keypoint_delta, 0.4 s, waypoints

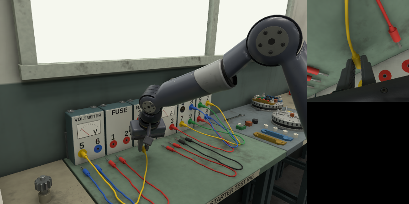R -25 381 737, -14 90 41, -95 0 -31, 14. Base. Camera 423, 1 28 96, 100 -3 0

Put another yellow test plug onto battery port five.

R533494536461500488491500487 B500500500
